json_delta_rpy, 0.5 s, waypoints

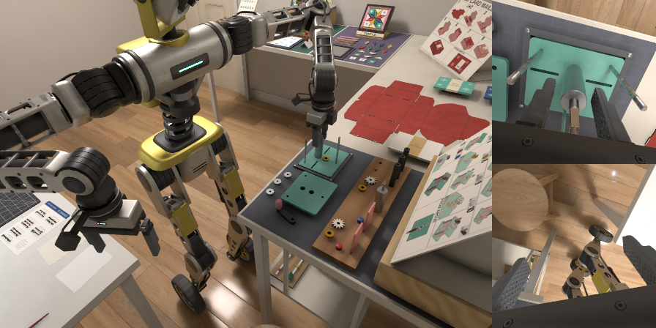R 300 -358 196, 0 0 -100, -79 -62 0, 110. L 307 313 87, 0 0 -100, -12 99 0, 44. Base. Camera 763 -420 715, -57 50 -65, 71 70 -8

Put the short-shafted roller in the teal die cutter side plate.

{"right": {"position": {"x": 0.1, "y": -0.1, "z": 0.1}}, "left": {"position": {"x": 20.9, "y": -6.1, "z": 81.0}, "rotation": {"roll": 0.0, "pitch": -0.2, "yaw": -1.5}}, "base": {"forward": 0.0, "left": -0.1, "turn_left": 0.0}}
